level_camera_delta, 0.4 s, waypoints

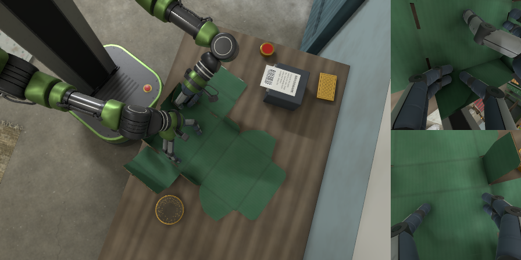R -34 908 141, 39 84 -38, -65 -5 -76, 98, tips 0 -58 145, 12 56 147, -12 59 145. L -44 890 277, -33 90 -30, -67 -44 -60, 13, tips 0 15 145, 12 -14 146, -12 -15 147. Base. Camera 929, -1 98 21, 100 1 0

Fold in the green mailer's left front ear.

R497513500500500502499t500500500i500500500m500498501 L535445494496490503500t500500500i500500500m500500500 B500500500
